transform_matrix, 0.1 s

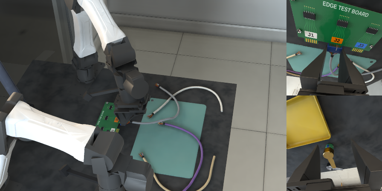R 394 -296 121, 3 -5 -100, 1 100 -5, 75. L 291 104 43, 19 0 -98, -14 99 -3, 31. Camera 762 -874 1116, -28 69 -67, 94 35 -4
right matrix: -1.000 0.006 0.028 0.394 0.004 0.998 -0.055 -0.296 -0.028 -0.054 -0.998 0.121; gripper: 0.075
left matrix: -0.973 -0.138 0.186 0.291 -0.140 0.990 0.001 0.104 -0.184 -0.025 -0.983 0.043; gripper: 0.031

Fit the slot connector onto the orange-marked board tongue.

right matrix: -1.000 0.006 0.028 0.394 0.004 0.998 -0.055 -0.296 -0.028 -0.055 -0.998 0.121
left matrix: -0.974 -0.136 0.181 0.286 -0.135 0.991 0.016 0.104 -0.181 -0.009 -0.983 0.043; gripper: 0.021
